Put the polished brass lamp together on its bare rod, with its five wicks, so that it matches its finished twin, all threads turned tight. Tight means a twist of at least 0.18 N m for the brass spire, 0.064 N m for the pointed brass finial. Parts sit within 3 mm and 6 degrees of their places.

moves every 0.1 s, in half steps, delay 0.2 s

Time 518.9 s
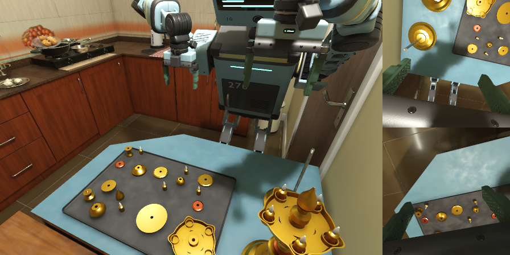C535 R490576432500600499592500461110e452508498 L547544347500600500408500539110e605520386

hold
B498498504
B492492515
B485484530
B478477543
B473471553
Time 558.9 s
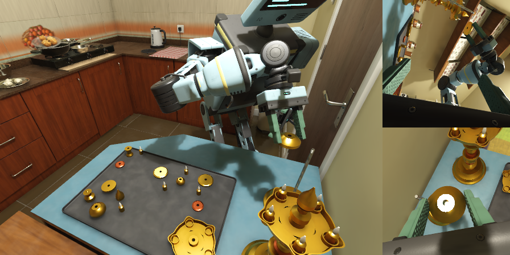C535 R568578345516577438403500474057e490565388 L590615421444479420524403508110e634643539

R540506487
R521504492498498499500
R508500498
hold
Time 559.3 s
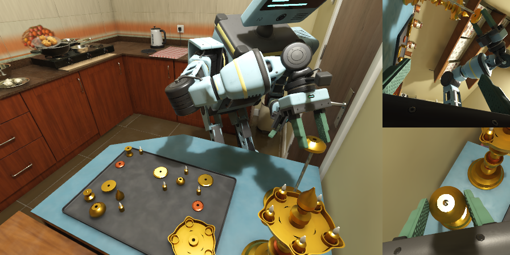C535 R578579342520577439405500469057e496565386 L590615421444479420524403508110e634643539

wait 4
R498498501
hold
R499498502
hold
hold
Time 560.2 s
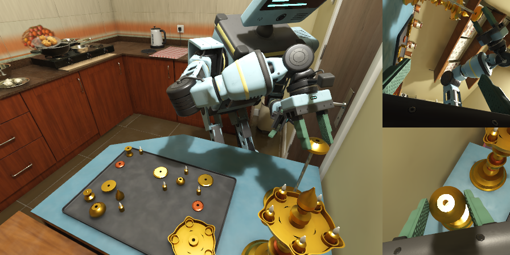C535 R579580342520576439405500469057e497565386 L590615421444479420524403508110e634643539

R500500500
R501504502
R499508502
R499508502
R500510500
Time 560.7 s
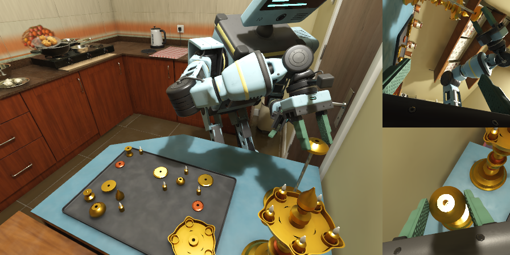C535 R579580342520576439405500469057e496566386 L590615421444479420524403508110e634643539

R500510500
R500506500
hold
R501498502
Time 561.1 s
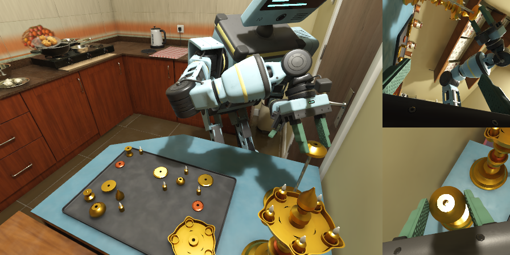C535 R579583342520576439405500469057e496567386 L590615421444479420524403508110e634643539

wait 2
R500518500
R500538500
R498558501
R498568501
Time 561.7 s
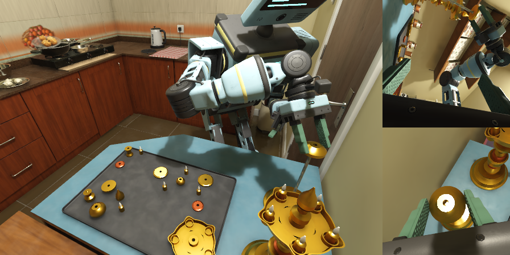C535 R579584342520576439405500469057e496568387 L590615421444479420524403508110e634643539

R500574500
R500574500e489528507
R498574501
R498574501
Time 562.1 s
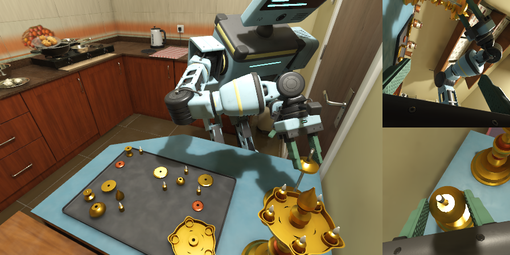C535 R579599342520576439405500468057e494575388 L590615421444479420524403508110e634643539

R498574501
R500574500
R499572498
R499568498
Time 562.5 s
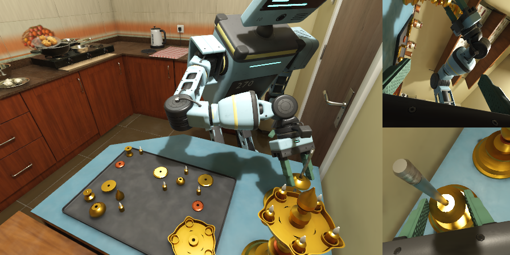C535 R579617342520576439405500468057e492584390 L590615421444479420524403508110e634643539

R498552499
R498534499
R498514499e500498500
hold
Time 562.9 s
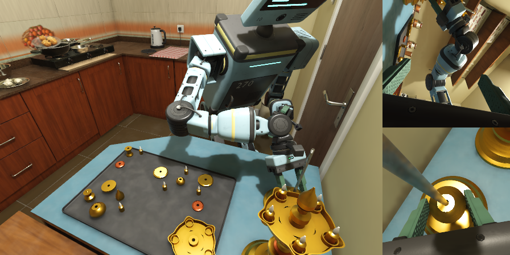C535 R579630342521576439405500468057e492589392 L590615421444479420524403508110e634643539

hold
hold
R499500498502500499516
R499498498
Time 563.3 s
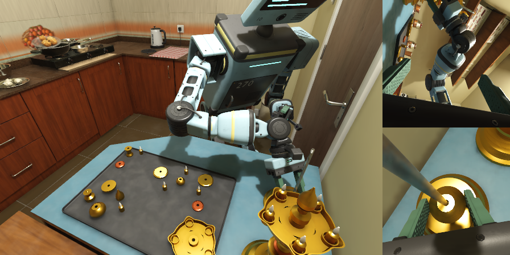C535 R579631342521576439405500468057e492589392 L590615421444479420524403508110e634643539

R500498500500500500500
hold
hold
hold
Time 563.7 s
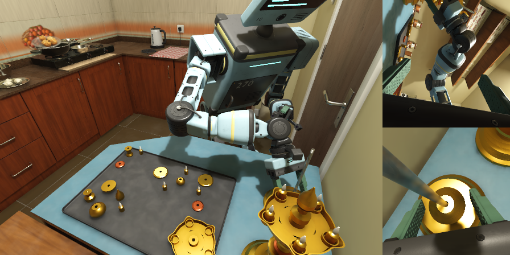C535 R579631342521577439405500468073e492588392 L590615421444479420524403508110e634643539

R498494507
R493484520
R487470537500502500500
R481456553500504500500
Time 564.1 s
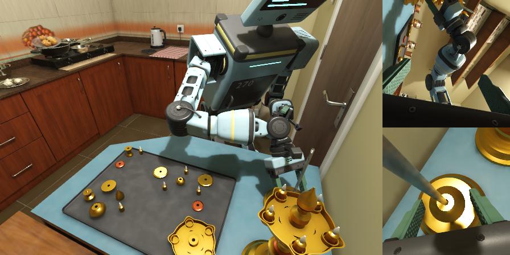C535 R579630343521577439405500468073e491588392 L590615421444479420524403508110e634643539

R464454559500510500500
R440462555501520502500
R420478544501528502500
R413494529500532500500
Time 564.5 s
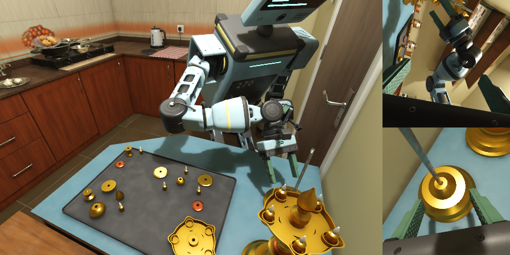C535 R572621354517576438404500473073e487586393 L590615421444479420524403508110e634643539

R410504519500534500500e452492523
R411506517502536501500e456486520
R412506519502538501500
R412506519500538500500
